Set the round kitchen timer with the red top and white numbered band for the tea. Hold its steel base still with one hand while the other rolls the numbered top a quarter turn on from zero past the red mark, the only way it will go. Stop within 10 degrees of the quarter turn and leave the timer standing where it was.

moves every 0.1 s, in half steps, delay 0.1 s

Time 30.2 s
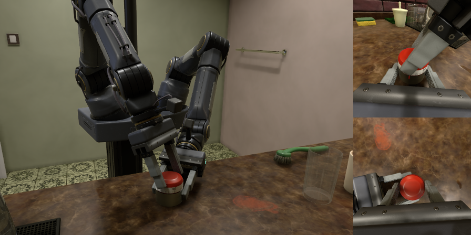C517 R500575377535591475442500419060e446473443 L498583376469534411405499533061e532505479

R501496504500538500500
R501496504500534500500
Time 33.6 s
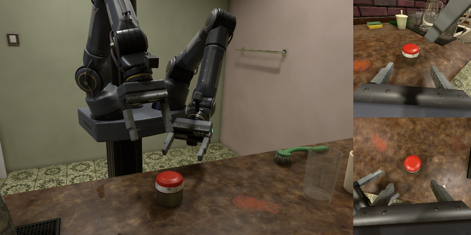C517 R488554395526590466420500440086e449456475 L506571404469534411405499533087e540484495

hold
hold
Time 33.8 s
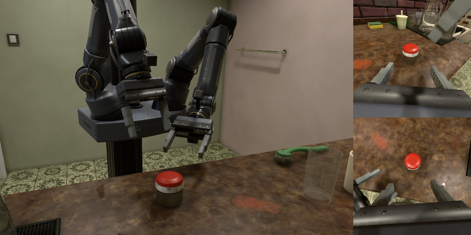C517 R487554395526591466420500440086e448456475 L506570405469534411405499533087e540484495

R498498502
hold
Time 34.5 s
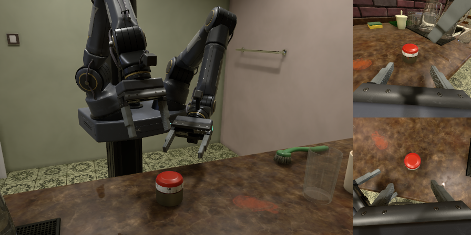C517 R487554395525591466420500440086e448456475 L506570405469534411406499533087e540484495

hold
hold
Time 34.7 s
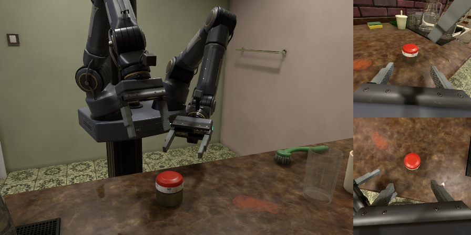C517 R487554395525591466420500440086e448456475 L506570405469534411406499533087e540484495

hold
R500498502
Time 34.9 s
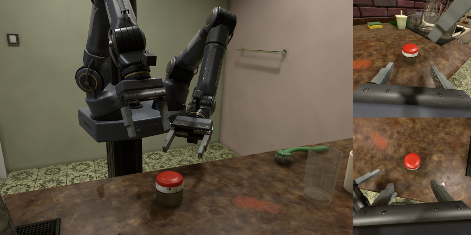C517 R487554395525591466420500440086e448456475 L506570405469534411406499533087e540484495

hold
hold
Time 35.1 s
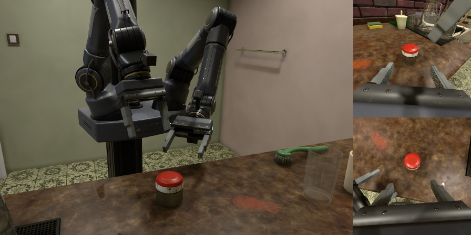C517 R487554395525591466420500440086e448456475 L506570405469534411406499533087e540484495

hold
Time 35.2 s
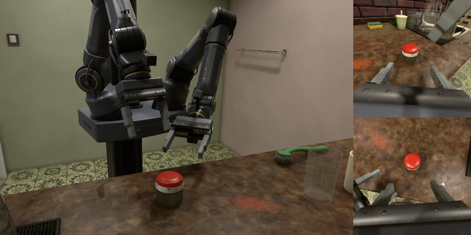C517 R487554395525591466420500440086e448456475 L506570405469534411406499533087e540484495

hold
hold
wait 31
done
